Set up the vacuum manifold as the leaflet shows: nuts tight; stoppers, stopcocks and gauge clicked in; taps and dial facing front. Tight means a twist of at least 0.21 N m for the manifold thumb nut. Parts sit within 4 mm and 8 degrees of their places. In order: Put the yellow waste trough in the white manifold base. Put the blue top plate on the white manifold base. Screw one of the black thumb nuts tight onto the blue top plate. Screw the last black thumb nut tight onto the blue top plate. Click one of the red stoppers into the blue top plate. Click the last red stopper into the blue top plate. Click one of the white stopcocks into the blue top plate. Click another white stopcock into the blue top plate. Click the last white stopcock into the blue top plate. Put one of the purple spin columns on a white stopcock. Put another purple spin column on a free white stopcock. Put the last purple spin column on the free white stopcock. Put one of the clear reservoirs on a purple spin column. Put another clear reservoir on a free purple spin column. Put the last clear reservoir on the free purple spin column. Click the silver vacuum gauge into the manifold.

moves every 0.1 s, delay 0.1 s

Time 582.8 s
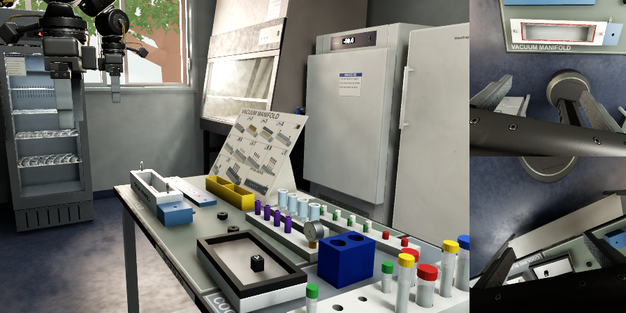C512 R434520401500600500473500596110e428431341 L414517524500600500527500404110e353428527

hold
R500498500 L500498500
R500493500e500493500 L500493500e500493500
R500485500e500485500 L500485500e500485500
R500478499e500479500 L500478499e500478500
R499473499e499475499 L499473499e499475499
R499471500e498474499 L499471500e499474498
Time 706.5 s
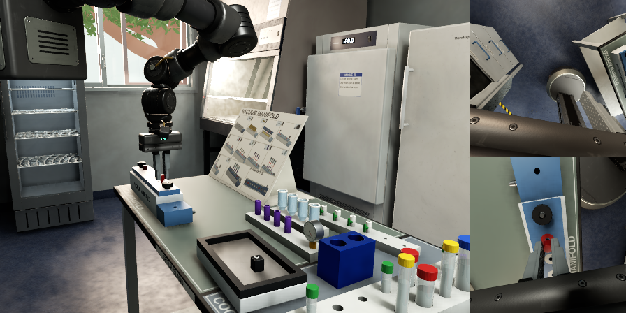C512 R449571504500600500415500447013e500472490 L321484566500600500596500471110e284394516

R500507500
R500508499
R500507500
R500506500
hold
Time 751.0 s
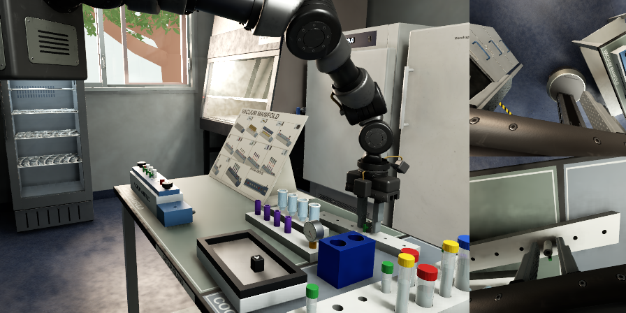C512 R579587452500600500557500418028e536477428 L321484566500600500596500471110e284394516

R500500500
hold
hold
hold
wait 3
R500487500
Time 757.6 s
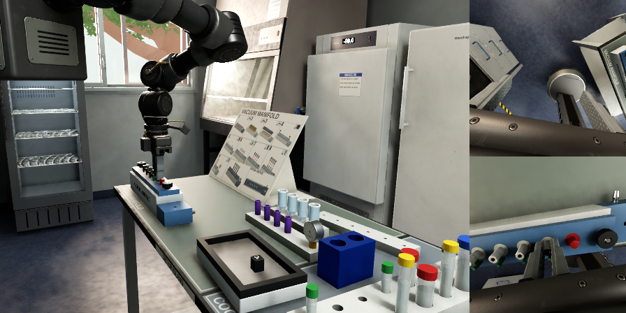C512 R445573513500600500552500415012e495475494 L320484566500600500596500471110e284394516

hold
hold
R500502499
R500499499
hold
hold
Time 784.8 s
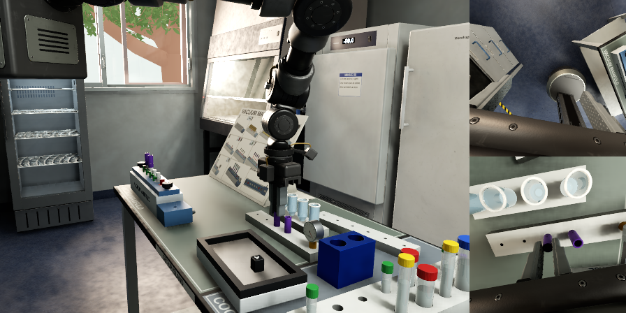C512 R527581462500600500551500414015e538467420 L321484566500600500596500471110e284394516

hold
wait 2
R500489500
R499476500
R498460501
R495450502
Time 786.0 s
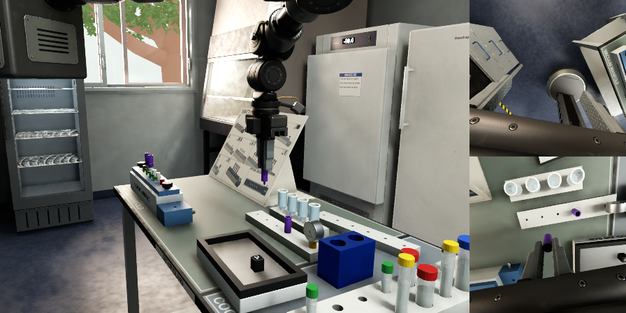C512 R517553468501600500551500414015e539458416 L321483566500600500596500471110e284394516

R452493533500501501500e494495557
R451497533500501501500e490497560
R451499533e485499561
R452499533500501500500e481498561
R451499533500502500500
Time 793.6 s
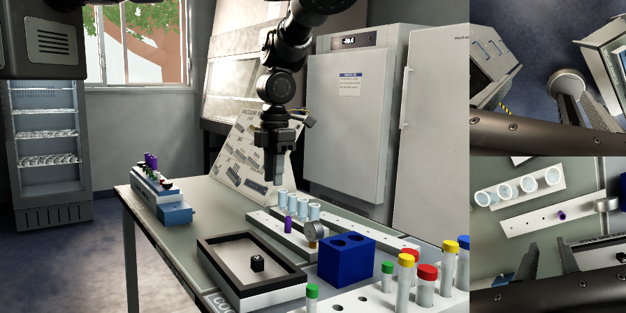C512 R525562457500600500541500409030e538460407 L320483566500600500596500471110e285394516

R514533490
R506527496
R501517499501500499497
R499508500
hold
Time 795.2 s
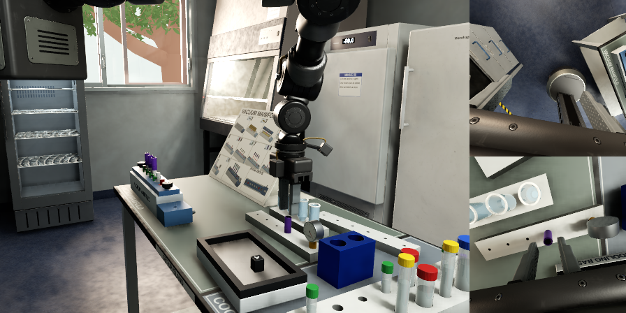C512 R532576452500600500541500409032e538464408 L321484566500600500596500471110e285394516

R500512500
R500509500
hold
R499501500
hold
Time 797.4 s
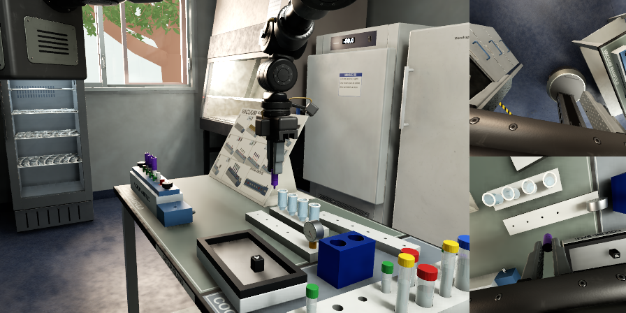C512 R522553458501600501541500409015e538459404 L320483566500600500596500471110e285394516

R452493533
R451498533
R451499534500500500500
R451499534e488496568
R451499534e483490570
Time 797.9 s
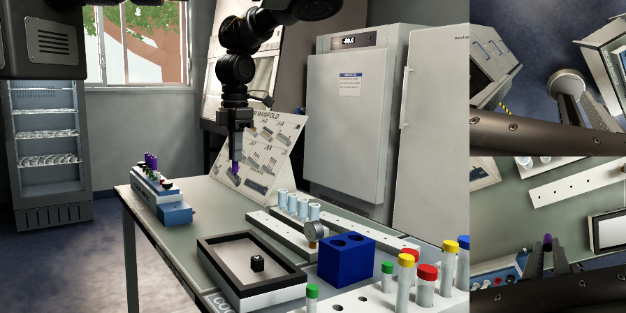C512 R499550475500600500540500408015e537459431 L321484566500600500596500471110e285394516

R452499533
R452499533
R451498533500501501500e469495562
R452499533e463489560 Le499498500
R453499533e460490555
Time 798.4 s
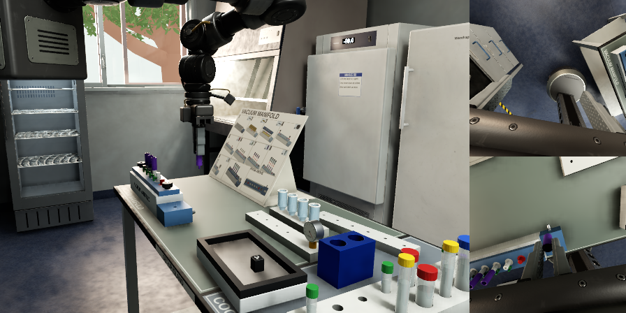C512 R475550491500600500539500408015e526456464 L321483566500600500596500471110e285394516

R452499533
R452498533500500500500
R452499533
R457505529
R464511524
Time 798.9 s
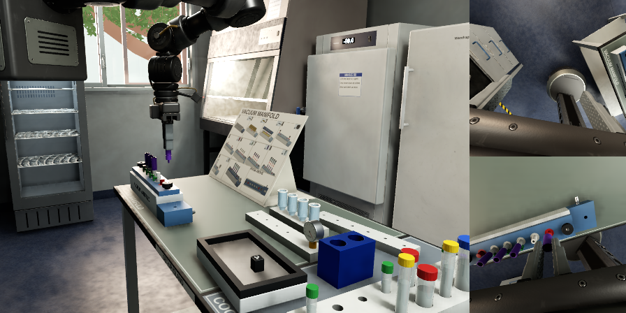C512 R452549507500600499539499408015e505454488 L320484566500600500596500471110e285394516

R478515515
R491516507
R498511501
hold
hold
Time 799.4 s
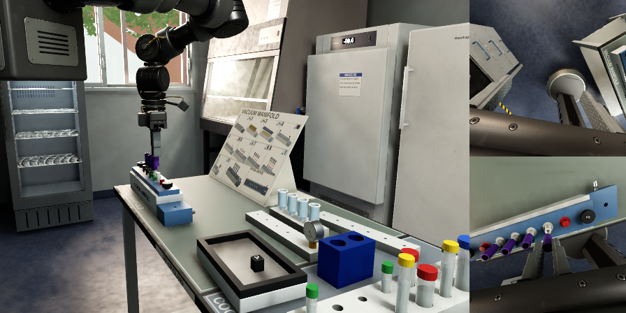C512 R444556513500600500539500408015e495460495 L321484566500600500596500471110e285394516

R500500500
hold
R502502500500500500509
R504505500
R504506500
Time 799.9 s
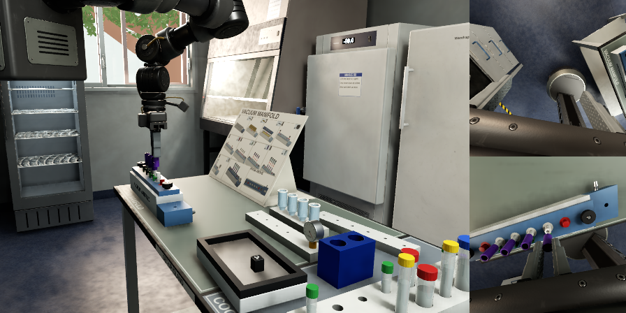C512 R444556513500600500539500408015e495460495 L320484566500600500596500471110e285394516

hold
hold
hold
R500500500500500500509
R500500500500500500509
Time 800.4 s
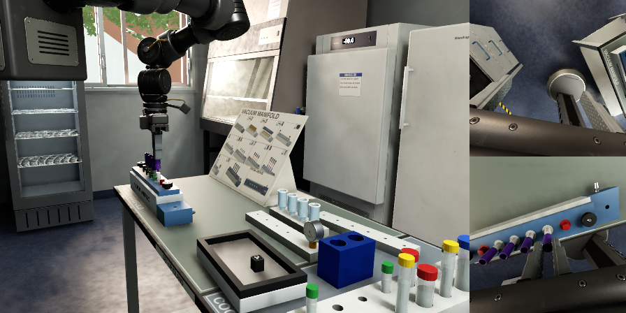C512 R445557513500600500539500408016e496461495 L320484566500600500596500471110e285394516

R500500500500500500509
R500500499500500500509
R500500499500500500509
R500500500500500500509
hold
R500500500500500500509
R500502500
R500504499
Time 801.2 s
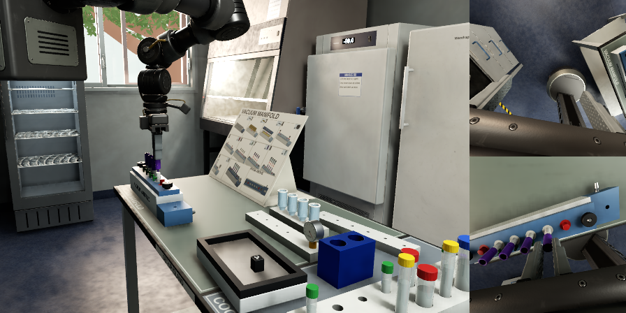C512 R445558513500600500539500408016e496462495 L320484566500600500596500471110e285394516

R500506499
R500506500
R500505500500500500509
R500504500
hold
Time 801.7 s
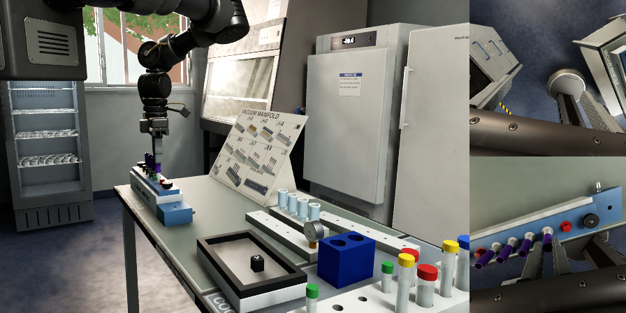C512 R445560513500600500539500408016e496464495 L320484566500600500596500471110e285394516

R500501500
hold
hold
R500500500500500500514
hold
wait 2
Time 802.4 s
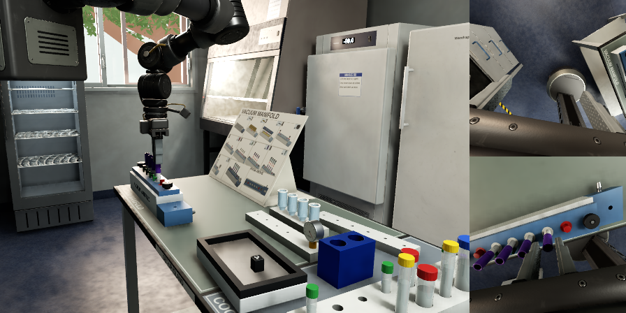C512 R445561513500600500539500408030e495464495 L320484566500600500596500471110e285394516

R500494500e499493501
R501484499500501500500e501486500
R511478497500504500500e512481493
R528481492500508500504e525484483
R543489489500511500503
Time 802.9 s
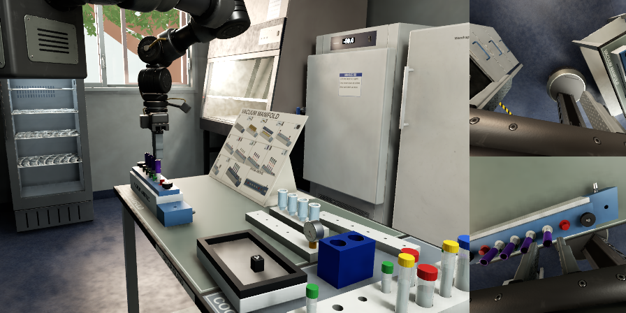C512 R446556513500600500537500407030e497459494 L320484566500600500596500471110e285394516

R552497487500514500500
R556503486500515500500
R555505486500515500500
R555506486500515500503
R554506486500515500500e531498459
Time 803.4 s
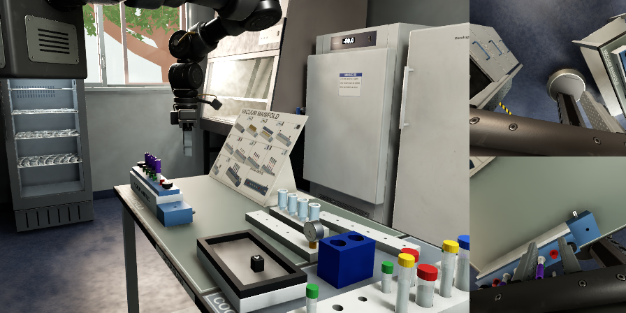C512 R470554506500600500515500401033e516458478 L321483566500600500596500471110e285394516

R554506486500515500505e527499460
R555505486500515500500e524500460
R556505486500515500500
R555505486500515499500
R554506486500515499504
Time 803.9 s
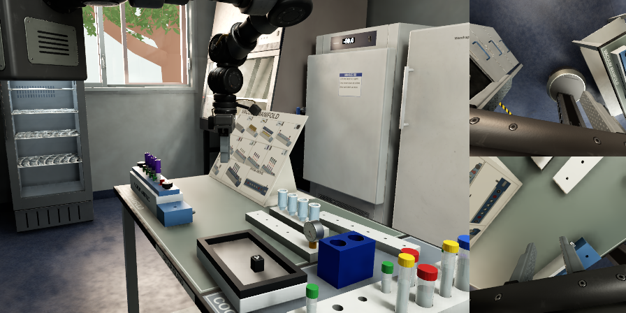C512 R497557500499600500489500401038e529458457 L321483566500600500596500471110e285394516

R554505487500515500500
R554506487500515500500
R553509487500515500500e507501477
R545516488500512499500
R534525491500509499500
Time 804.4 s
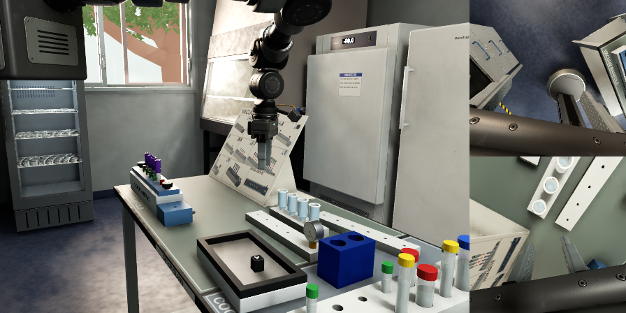C512 R523560493499600500464500407042e535459442 L320484566500600500596500471110e285394516

R520528495500506499505
R509524498
R503516500
R500508500500500500497
hold
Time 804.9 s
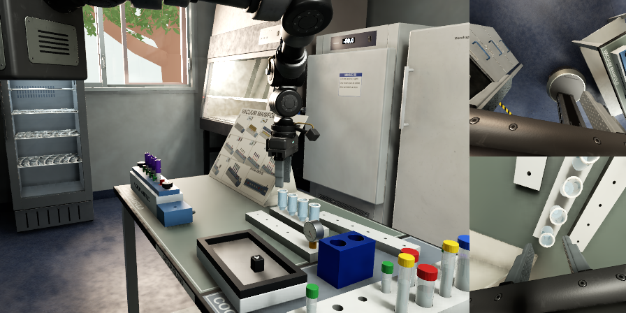C512 R533571491500600500456500410047e535465442 L321484566500600500596500471110e285394516

hold
hold
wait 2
R500507500
R501514501
R501520501
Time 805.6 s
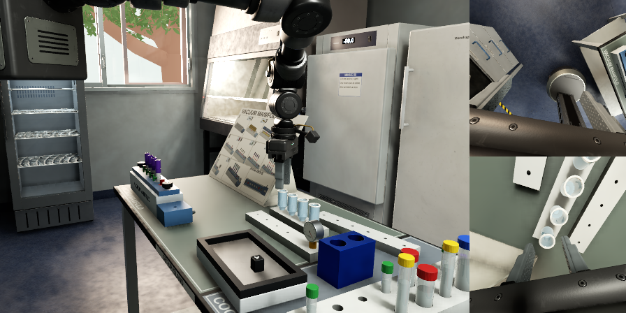C512 R533573491500600500456500410044e534465442 L320484566500600500596500471110e285394516

R501521500
R500520500
R499516499
R500509500
hold
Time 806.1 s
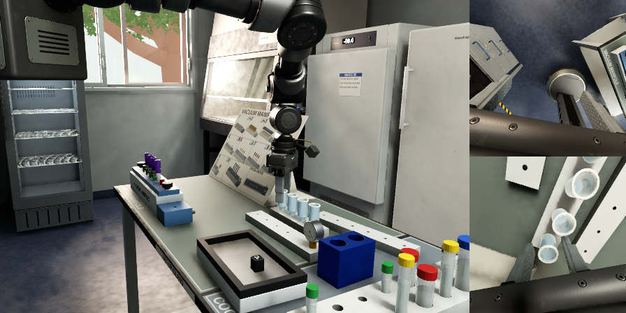C512 R534582491500600500456499410044e533471445 L321484566500600500596500471110e285394516

R500500500
R500500500500500500475
hold
hold
hold
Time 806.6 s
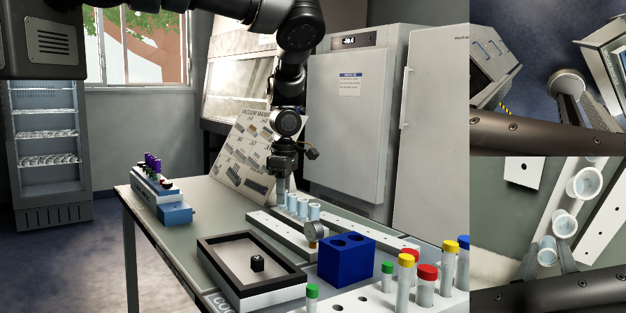C512 R534583491500600500456500410027e532472446 L321484566500600500596500471110e285394516

hold
hold
R499489500
R499476500500500500490
R499460501e506474489
R496450501
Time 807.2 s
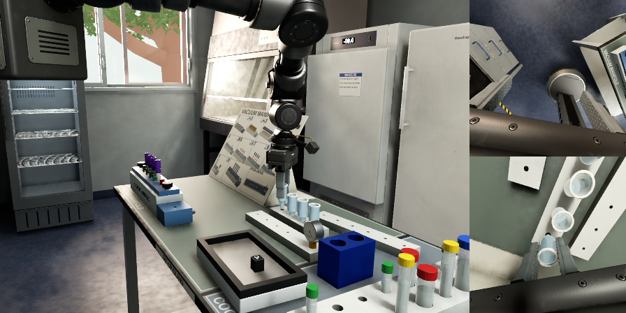C512 R534577491500600500456500410027e533469444 L321484566500600500596500471110e285394516

R488446505500500500500
R480449509
R469457515
R460467519
R453479522e490489530 Le500500499
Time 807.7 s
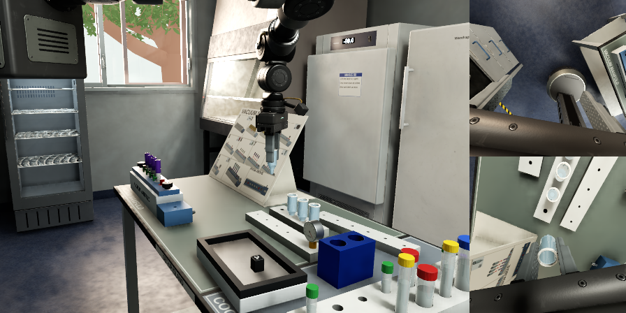C512 R524553495500600501456501410027e535457441 L321484566500600500596500471110e285394516

R449487525e487492536
R448492525e483495540
R448493525
R447494524
R447495524
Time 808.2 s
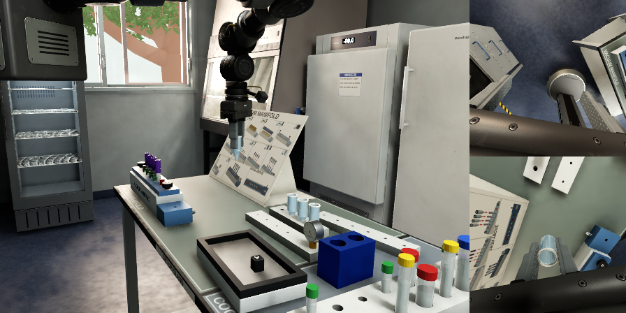C512 R500548507500600500456500410027e529454458 L320484566500600500596500471110e285394516

R448495524
R448494525e471496541
R447494525e467490541
R448494524500501500500e462486541
R448495524e461491538
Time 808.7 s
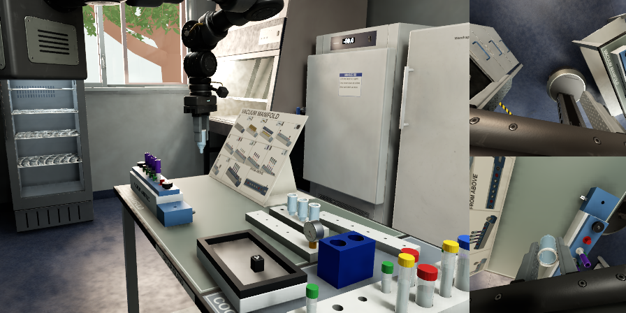C512 R474545519500600500456500410027e515452478 L321484566500600500596500471110e285394516

R448494524e460495535
R448495525e457499533
R448494524e457497530
R448494524e450490529
R448495524e449488526
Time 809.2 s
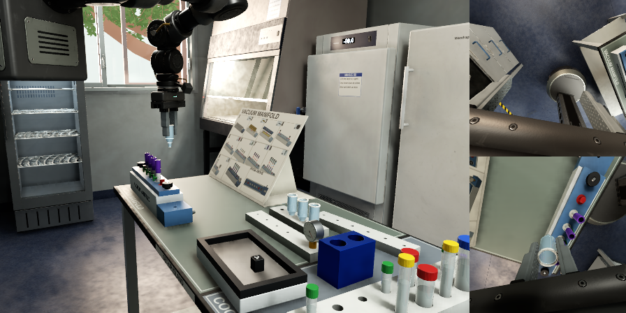C512 R448542531500600500455500411027e494449496 L321483566500600500596500471110e285394516

R453501522
R461506518
R476513511
R490515505
R499511501
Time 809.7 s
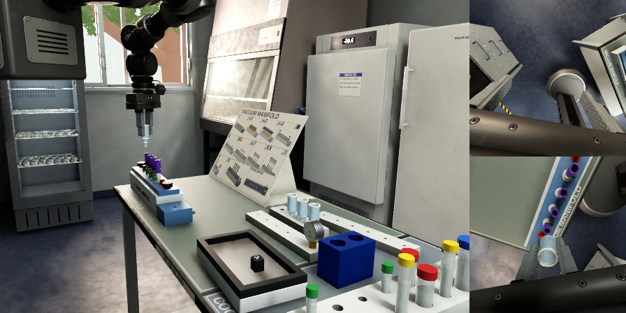C512 R430545540500600499455500411027e473449506 L320484566500600500596500471110e285394516

hold
hold
hold
hold
R502502500500500500509
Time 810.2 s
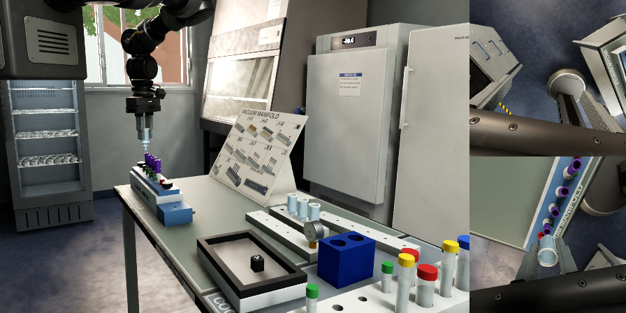C512 R430547540500600500455500411027e473451506 L320484566500600500596500471110e285394516

R504503499
R504504498
R503504498500500500509
R501503499500500500509
R500501500500500500509
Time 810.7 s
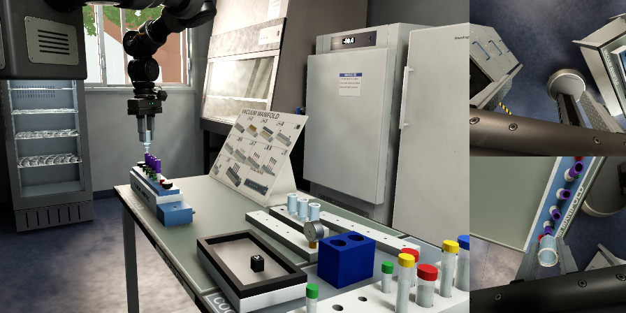C512 R431549540500600500455500411027e474452506 L321484566500600500596500471110e285394516

R500500500500500500509
R500500499500500500509
R501500499500500500509
hold
R501500499500500500509
R500502499
